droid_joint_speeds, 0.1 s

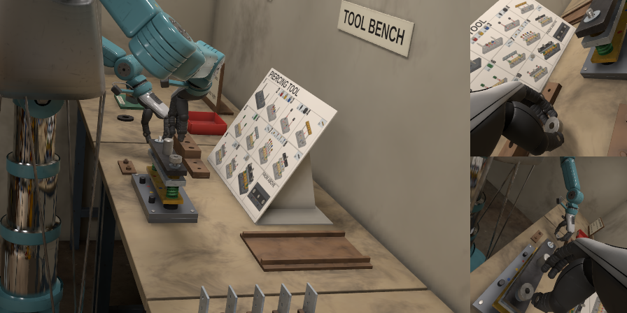R joints 25 59 -58 118 73 -49 -37, 294 -180 1036, 0 0 -100, 17 98 0, 35, tips 15 22 124, 24 72 125, 6 72 125. L joints 19 40 -58 86 38 -30 3, 387 185 896, 0 0 -100, -77 64 0, 22, tips 15 -28 124, 24 -65 125, 6 -65 125. Torso joints 549. Base. Camera -370 -1679 1520, 46 83 -31, 89 -44 12

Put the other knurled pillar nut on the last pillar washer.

[0.02, 0.19, 0.13, 0.01, 0.14, 0.05, 0.11, 0.60, -0.003, -0.019, 0.000, 0.001, 0.019, 0.001, 0.000, 0.019, 0.000, -0.11, 0.04, 0.17, 0.45, -0.31, -0.36, 0.29, 0.92, 0.000, 0.000, 0.000, 0.000, 0.000, 0.000, 0.000, 0.000, 0.000, 0.000, 0.000, 0.000, 0.00]
